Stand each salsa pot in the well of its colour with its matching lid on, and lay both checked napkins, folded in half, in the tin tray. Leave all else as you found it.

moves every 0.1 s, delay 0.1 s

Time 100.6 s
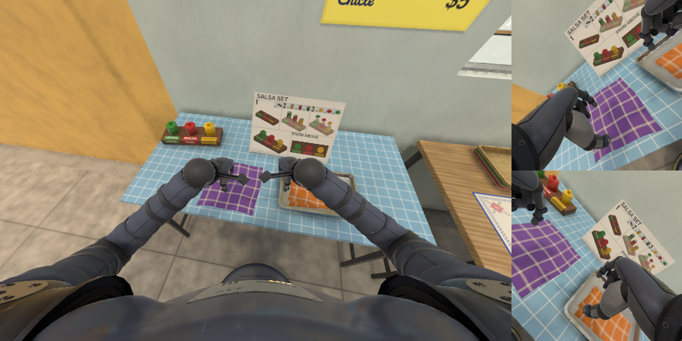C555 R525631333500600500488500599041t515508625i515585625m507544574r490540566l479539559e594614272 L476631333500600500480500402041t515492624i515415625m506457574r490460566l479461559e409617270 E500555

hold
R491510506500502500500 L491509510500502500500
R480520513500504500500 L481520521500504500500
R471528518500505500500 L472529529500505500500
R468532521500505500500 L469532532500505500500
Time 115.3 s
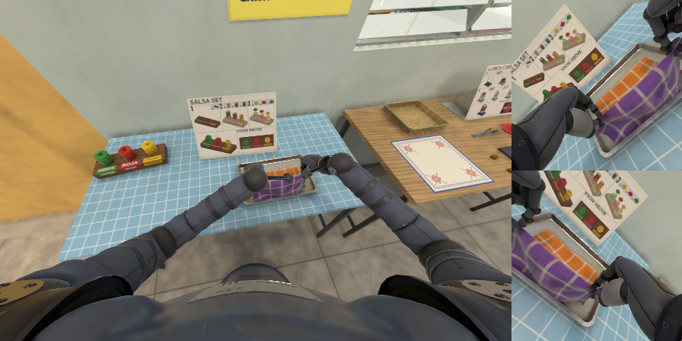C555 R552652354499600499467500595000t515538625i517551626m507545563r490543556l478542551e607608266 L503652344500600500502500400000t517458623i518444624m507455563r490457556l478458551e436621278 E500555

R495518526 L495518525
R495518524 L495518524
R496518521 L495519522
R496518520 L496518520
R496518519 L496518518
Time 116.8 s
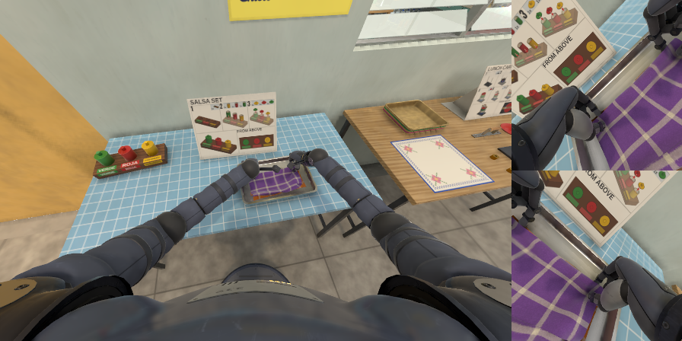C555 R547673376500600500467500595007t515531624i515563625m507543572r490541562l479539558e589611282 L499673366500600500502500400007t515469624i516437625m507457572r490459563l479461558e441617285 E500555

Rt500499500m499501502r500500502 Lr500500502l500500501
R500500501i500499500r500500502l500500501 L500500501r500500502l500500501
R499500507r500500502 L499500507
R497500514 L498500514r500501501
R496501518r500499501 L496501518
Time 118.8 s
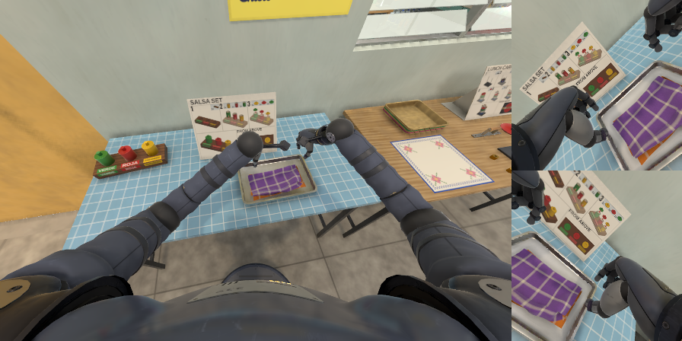C555 R549631368500600500467500595025t515519624i515574625m506544574r490540566l479539560e603602282 L500631358500600501502501400025t515481624i515426625m507456574r490460566l479461560e437612291 E500555

hold
hold
hold
R500500500
hold
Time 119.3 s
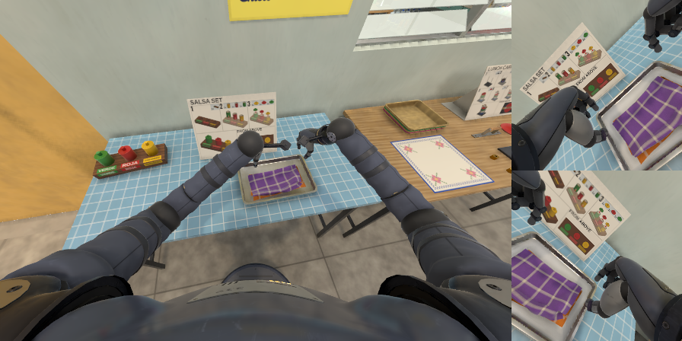C555 R549631368500600500467500595025t515519624i515574625m506544574r490540566l479539560e603602282 L501631358500600500502500400025t515481624i515426625m507456574r490460566l479461560e438612291 E500555

hold
hold
hold
hold
hold
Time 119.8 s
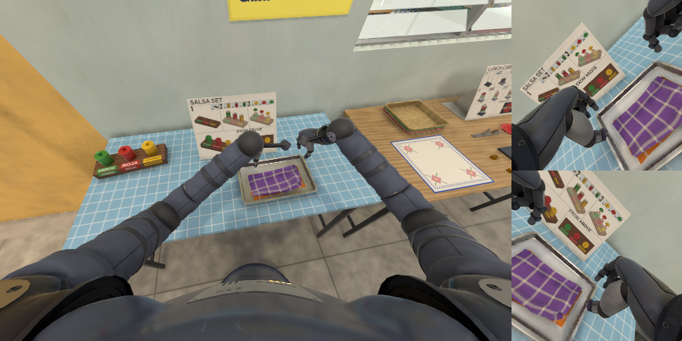C555 R549631368500600500467500595025t515519624i515574625m506544574r490540566l479539560e603602282 L501631358500600500502500400025t515481624i515426625m507456574r490460566l479461560e438612291 E500555

done
